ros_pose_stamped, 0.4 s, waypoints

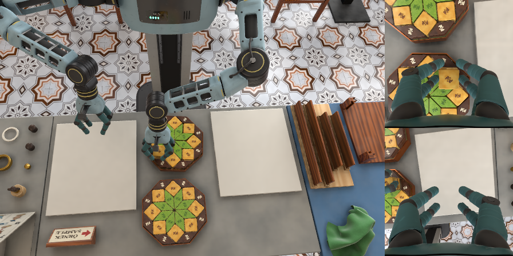R 413 -263 923, 39 -3 -92, -9 -100 -1, 35, tips 19 -26 131, 19 26 131, -19 26 131, -19 -26 131. L 489 -61 838, 39 -4 -92, -10 -100 0, 20, tips 19 20 129, 19 -16 128, -19 -27 131, -19 27 131. Base. Camera 823 -18 1808, -40 8 -91, 7 100 6
right_pose: {position: {x: 0.4128, y: -0.2625, z: 0.9234}, orientation: {x: 0.979, y: -0.046, z: 0.199, w: 0.006}}
right_gripper: {position: 0.0354}
right_thumb: {thumb_x: 0.0186, thumb_y: -0.0258, thumb_z: 0.1310}
right_index: {index_x: 0.0186, index_y: 0.0258, index_z: 0.1311}
right_middle: {middle_x: -0.0186, middle_y: 0.0260, middle_z: 0.1313}
right_ring: {ring_x: -0.0186, ring_y: -0.0263, ring_z: 0.1312}
left_pose: {position: {x: 0.4887, y: -0.0609, z: 0.8376}, orientation: {x: 0.979, y: -0.048, z: 0.199, w: 0.008}}
left_gripper: {position: 0.0196}
left_thumb: {thumb_x: 0.0186, thumb_y: 0.0201, thumb_z: 0.1287}
left_index: {index_x: 0.0186, index_y: -0.0157, index_z: 0.1282}
left_middle: {middle_x: -0.0186, middle_y: -0.0266, middle_z: 0.1307}
left_ring: {ring_x: -0.0186, ring_y: 0.0271, ring_z: 0.1309}
base: {forward: 0.0000, left: 0.0000, turn_left: 0.000}

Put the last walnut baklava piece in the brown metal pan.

right_pose: {position: {x: 0.4128, y: -0.2625, z: 0.9234}, orientation: {x: 0.979, y: -0.046, z: 0.199, w: 0.007}}
right_gripper: {position: 0.0359}
right_thumb: {thumb_x: 0.0186, thumb_y: -0.0255, thumb_z: 0.1303}
right_index: {index_x: 0.0186, index_y: 0.0257, index_z: 0.1306}
right_middle: {middle_x: -0.0186, middle_y: 0.0260, middle_z: 0.1312}
right_ring: {ring_x: -0.0186, ring_y: -0.0268, ring_z: 0.1316}
left_pose: {position: {x: 0.4880, y: -0.0609, z: 0.8203}, orientation: {x: 0.979, y: -0.048, z: 0.199, w: 0.009}}
left_gripper: {position: 0.0187}
left_index: {index_x: 0.0186, index_y: -0.0154, index_z: 0.1281}
left_middle: {middle_x: -0.0186, middle_y: -0.0147, middle_z: 0.1273}
left_ring: {ring_x: -0.0186, ring_y: 0.0154, ring_z: 0.1282}
base: {forward: 0.0001, left: -0.0001, turn_left: 0.000}
